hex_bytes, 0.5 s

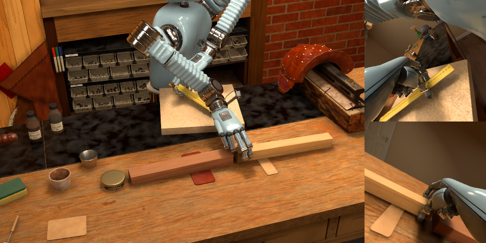R 173 972 1322, 25 96 -14, 25 -20 -95, 35, tips 16 64 127, 25 116 128, 6 115 127, -10 64 58, -22 63 51. L -15 940 1699, -1 100 -4, 76 3 65, 30, tips 16 -66 127, 26 -112 128, 7 -113 127, -10 -64 58, -22 -62 51. Camera 1927, -2 54 84, 100 3 0

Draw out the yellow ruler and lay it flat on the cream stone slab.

802801801800800800D0F8008008008008008008008008008008008008008008008087DA8E17F87D97ECDC9800800800800800800800800800800800800800800800
